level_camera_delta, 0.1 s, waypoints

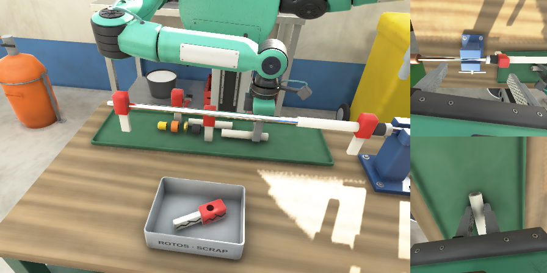R 151 432 567, -1 100 -1, -13 -1 -99, 19. L 420 190 426, 0 100 0, -96 0 29, 110. Camera 454, 2 62 79, 100 -3 0

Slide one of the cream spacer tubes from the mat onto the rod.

R500466500500500500481 L500500501500500500500
